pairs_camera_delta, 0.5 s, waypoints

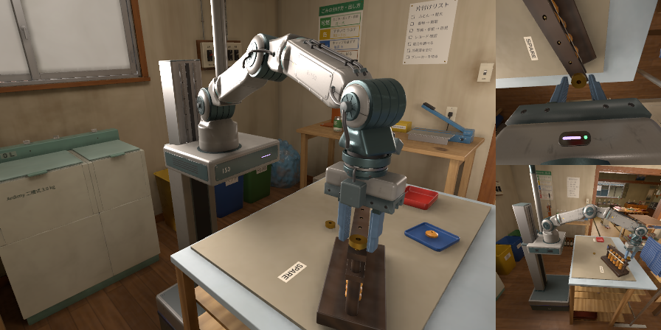R 186 123 504, 3 94 33, 71 21 -67, 39. Base. Camera 489, -4 -94 -33

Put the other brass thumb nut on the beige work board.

position x=+0 y=+0 z=+0 rotation rx=+2.6 ry=+61.9 rz=+21.8 grip=-28 | base forward=+0 left=+0 turn_left=+0.0
